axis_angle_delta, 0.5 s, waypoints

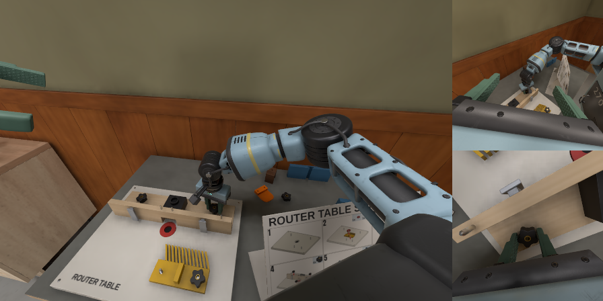R 483 -124 57, 0 0 -100, 69 73 0, 38. L 401 140 526, 25 -88 -40, -96 -17 -21, 110. Base. Camera 102 -30 594, 77 -28 -57, -34 -94 0

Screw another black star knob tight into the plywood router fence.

right position: 0.0 0.0 0.0; rotation: 0.00 -0.01 -1.00 67.7; gripper: 3.2
left position: 0.0 0.0 0.1; rotation: -0.48 -0.88 0.08 0.3
base: 0.0 0.0 0.0
